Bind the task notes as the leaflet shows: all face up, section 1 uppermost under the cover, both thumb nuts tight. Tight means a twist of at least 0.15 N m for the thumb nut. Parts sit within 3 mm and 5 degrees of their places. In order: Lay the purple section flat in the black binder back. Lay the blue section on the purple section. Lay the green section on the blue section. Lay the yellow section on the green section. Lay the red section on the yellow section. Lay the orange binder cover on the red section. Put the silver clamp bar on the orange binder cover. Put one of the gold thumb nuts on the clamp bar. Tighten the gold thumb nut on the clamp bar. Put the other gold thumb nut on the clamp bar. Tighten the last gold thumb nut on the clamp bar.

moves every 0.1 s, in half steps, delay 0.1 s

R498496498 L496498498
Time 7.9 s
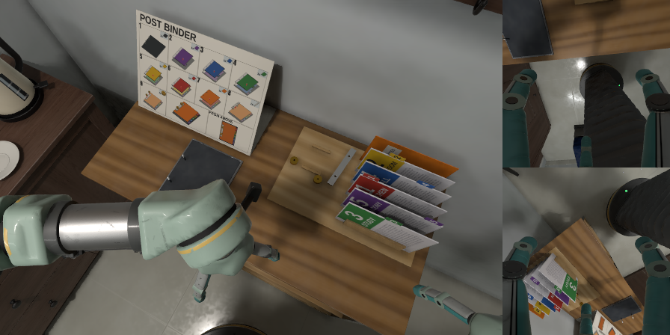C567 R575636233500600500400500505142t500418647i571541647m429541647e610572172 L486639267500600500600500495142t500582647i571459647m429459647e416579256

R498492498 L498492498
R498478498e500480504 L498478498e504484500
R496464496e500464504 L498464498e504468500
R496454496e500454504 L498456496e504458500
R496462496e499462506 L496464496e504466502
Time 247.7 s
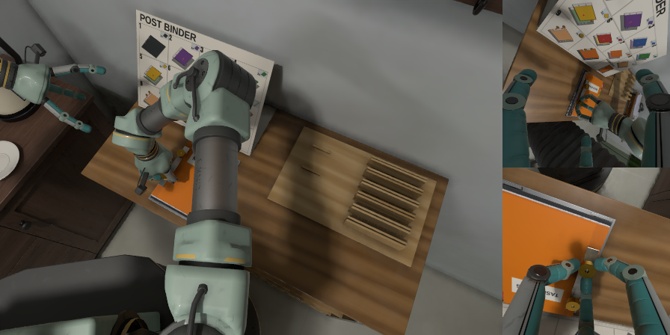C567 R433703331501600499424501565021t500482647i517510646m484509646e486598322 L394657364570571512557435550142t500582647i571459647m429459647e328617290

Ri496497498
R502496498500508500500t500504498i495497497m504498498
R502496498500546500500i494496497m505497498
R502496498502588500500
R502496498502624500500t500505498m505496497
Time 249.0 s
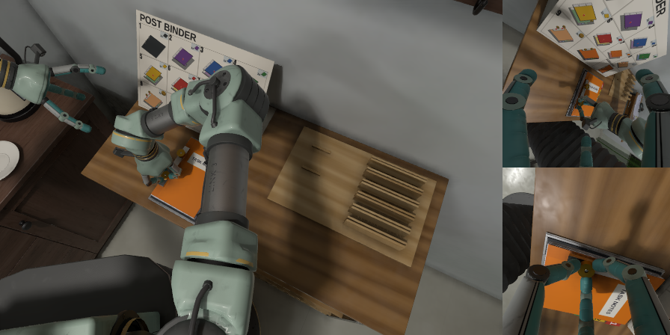C567 R433703331501600499572500570019t500482646i516509646m485508646e491605322 L394657364570571512557435550142t500582647i571459647m429459647e328617290

R502496498502652500500t500510496
R502496498502652498500i490494495m509494495
R502496498502650498500
R504496498502650498500
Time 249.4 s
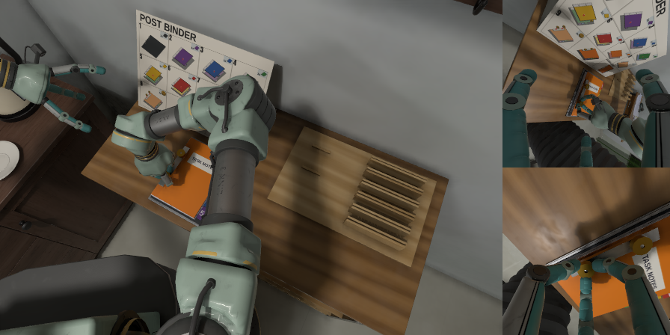C567 R433703331501600499600499496019t500482646i516509645m485508645e494610321 L394657364570571512557435550142t500582647i571459647m429459647e328617290

R504496498502650498500
R504496498502650498500t500509496i492495496m508494496
R504496498502650498500
R504496498502650498500
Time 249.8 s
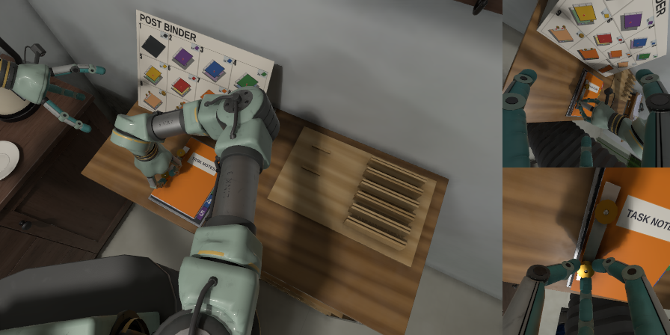C567 R433703331501600499573499432019t500482646i515509645m485508646e497616320 L394657364570571512557435550142t500582647i571459647m429459647e328617290

R504496498502652500500e509534491
R504496498502652500500t500508496i494495496
R504496498502650498500m508495496
R504496498502650498500i494494497
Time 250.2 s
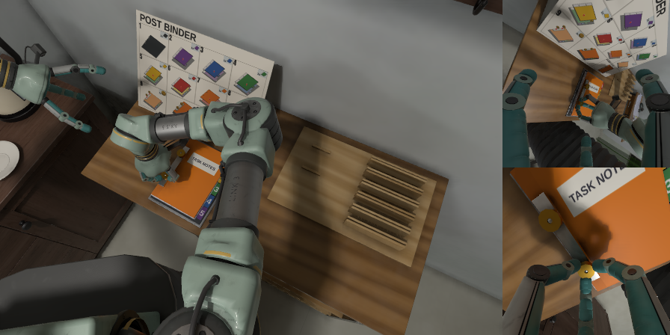C567 R433703331501600499490500400019t500483646i515510645m485508646e499621318 L394657364570571512557435550142t500582647i571459647m429459647e328617290

R504496498502650498500m508494495
R504496498502650500500t500508497i492493496m509492495
R504496496502650500500
R504496496502650500500
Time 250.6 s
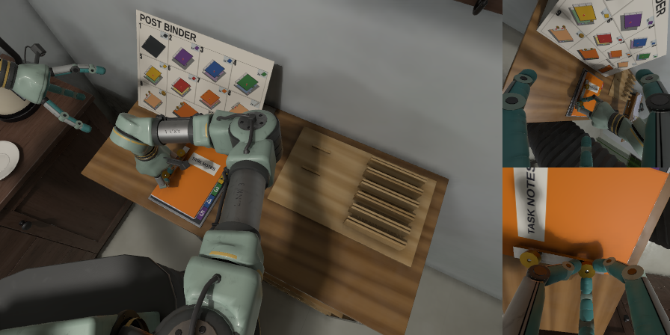C567 R433703331501600500421500438019t500483646i516510646m485509646e500628316 L394657364570571512557435550142t500582647i571459647m429459647e328617290

R504496496502650498500
R504496496500650498500t500507497i493494496m507493496
R502496496500644500500
R502496496500606500500t500505497i494494496m506493496
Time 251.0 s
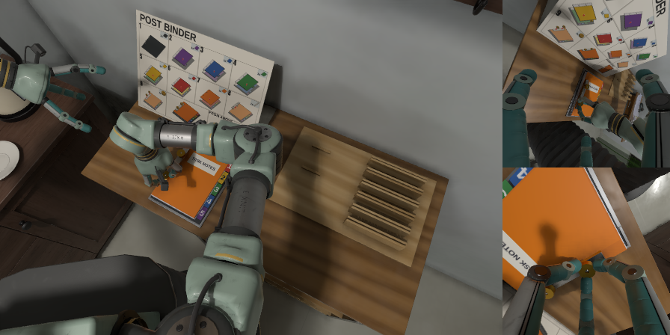C567 R434703331501600499401501514020t500484646i516510646m485509646e501635313 L394657364570571512557435550142t500582647i571459647m429459647e328617290

R502496496502562500500
Ri494495497
Rt500506497i492495496m506493496
Rt500508497i489494495m508492495
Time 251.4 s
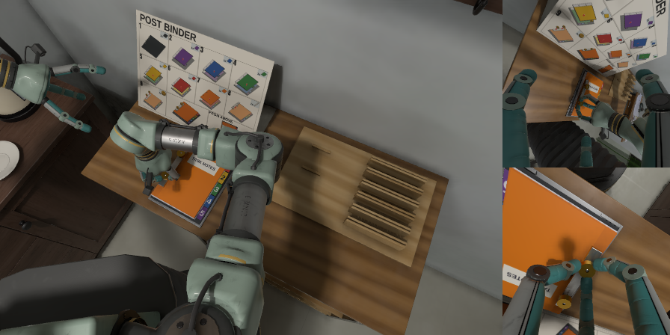C567 R434703331501600500413501548020t500483646i517509646m485509646e501639311 L394657364570571512557435550142t500582647i571459647m429459647e328617290

Rt500509496i488493494m509491494
Rt500507497i491495496m507493496
Rt500502499i497498499m502498499
Rt500499500i501500500m499501500
Rt500497500i502501500m498501500
Rt500496500i503501500m497501500
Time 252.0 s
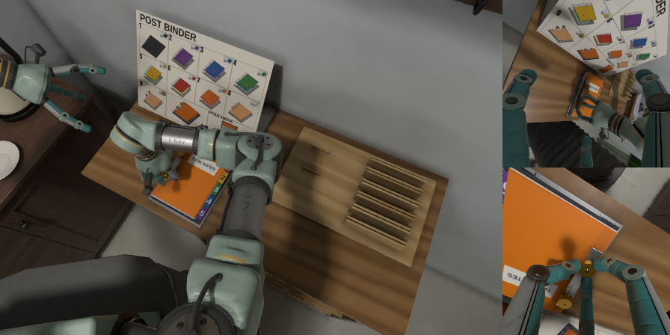C567 R434703331501600500413501549021t500483646i518510646m485510646e501639311 L394657364570571512557435550142t500582647i571459647m429459647e328617290

Ri503501500m497501500
hold
Rt500498500i501501500m498501500
Rt500497500m498501500
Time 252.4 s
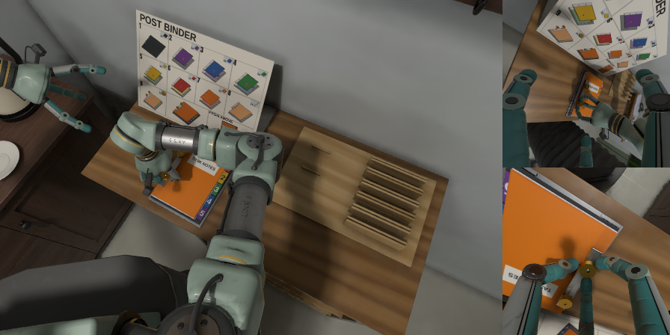C567 R434703331501600500413501549030t500478646i521512646m481511646e501639311 L394657364570571512557435550142t500582647i571459647m429459647e328617290

hold
R500498498500492500500
R500498498500454500500
R500496498498412500500
R500496498498376500500
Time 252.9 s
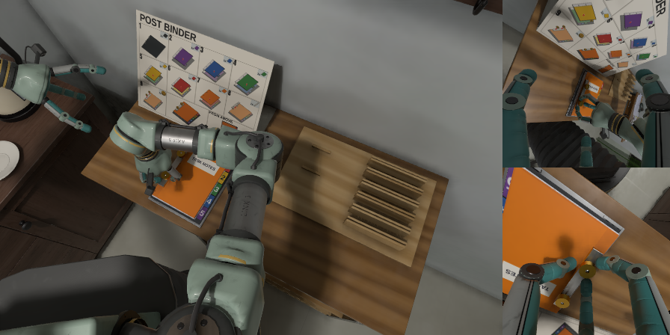C567 R434703331501600500410501544032t500476646i521512646m480512646e501639311 L394657364570571512557435550142t500582647i571459647m429459647e328617290

R502496498498360500500
R502498498498354502500
R502496498498352502500
R502496498498350502500
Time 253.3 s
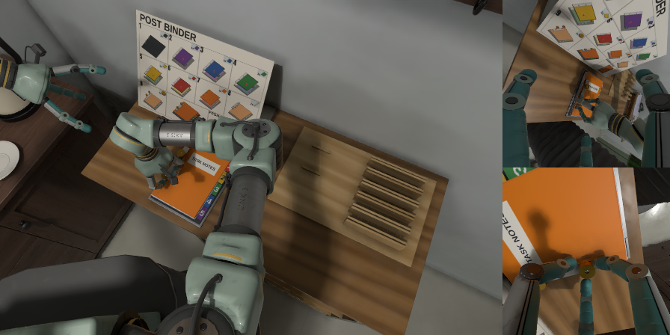C567 R434703331501600499406501467032t500476646i521512646m480512646e500632314 L394657364570571512557435550142t500582647i571459647m429459647e328617290

R502496498498350500500
R500496498498350500500
R500496498498350500500
R500496498498350502500
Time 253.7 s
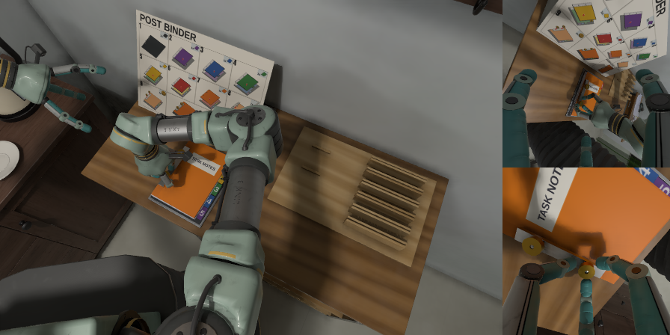C567 R434703331501600499459500409032t500476646i521512646m480512646e499625317 L394657364570571512557435550142t500582647i571459647m429459647e328617290

R502498498498350502500
R502498498500350502500
R502498496500350502500
R502496496500350502500
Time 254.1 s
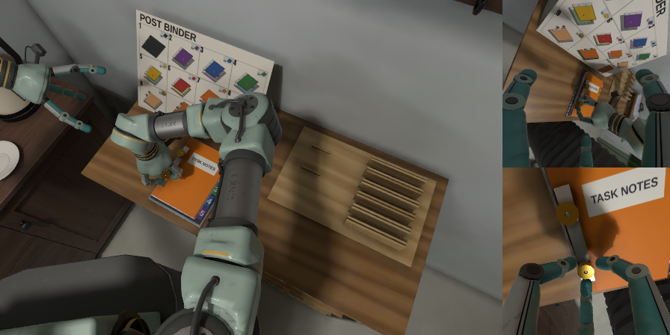C567 R434703331501600500538499408032t500476646i521512646m480512646e498619319 L394657364570571512557435550142t500582647i571459647m429459647e328617290

R500496498498350500500
R500496498498350500500
R500498498498350500500
R502498498498350502500
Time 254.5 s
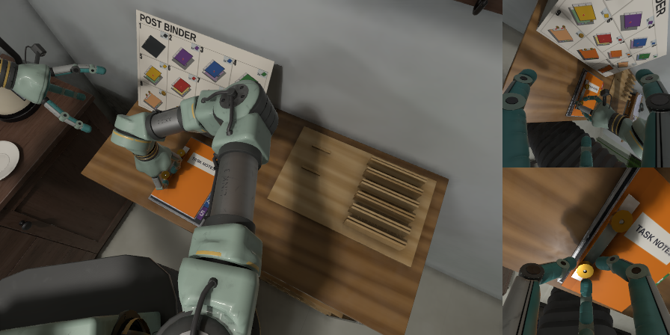C567 R434703331501600500593499464032t500476646i521512646m480512646e495613321 L394657364570571512557435550142t500582647i571459647m429459647e328617290

R502498498498350502500
R502496498498350502500
R500496498498350502500
R500496498498350500500
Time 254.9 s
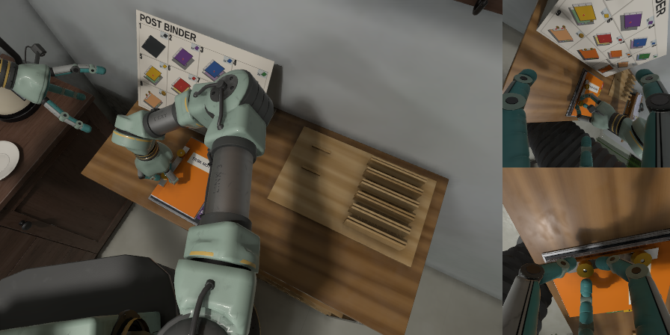C567 R434703331501600499590499543032t500476646i521512646m480512646e493607322 L394657364570571512557435550142t500582647i571459647m429459647e328617290

R502498498500350500500
R502498498500350500500
R502498496498350502500
R502496498498350502500
